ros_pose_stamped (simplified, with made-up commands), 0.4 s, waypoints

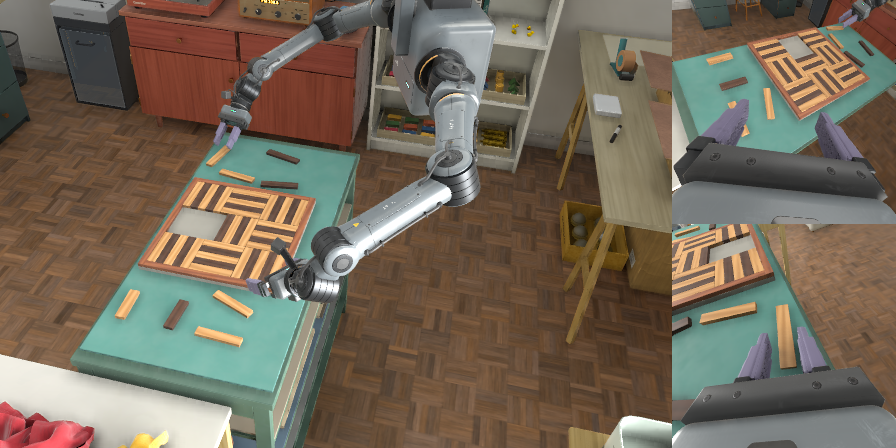R 608 -230 45, 46 71 -54, 84 -54 0, 38. L 499 548 215, 41 -71 -57, -87 -50 0, 94. Base. Camera 533 1510 1234, -13 -73 -67, -99 15 4
right_pose: {position: {x: 0.6080, y: -0.2304, z: 0.0453}, orientation: {x: -0.771, y: -0.419, z: -0.421, w: 0.230}}
right_gripper: {position: 0.0383}
left_pose: {position: {x: 0.4994, y: 0.5480, z: 0.2149}, orientation: {x: 0.768, y: -0.444, z: 0.399, w: 0.232}}
left_gripper: {position: 0.0940}
base: {forward: 0.0000, left: 0.0000, turn_left: 0.000}

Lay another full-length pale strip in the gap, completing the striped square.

right_pose: {position: {x: 0.6087, y: -0.2290, z: 0.0319}, orientation: {x: -0.773, y: -0.414, z: -0.423, w: 0.227}}
left_pose: {position: {x: 0.4994, y: 0.5479, z: 0.2149}, orientation: {x: 0.768, y: -0.444, z: 0.399, w: 0.232}}
base: {forward: 0.0002, left: -0.0001, turn_left: 0.000}
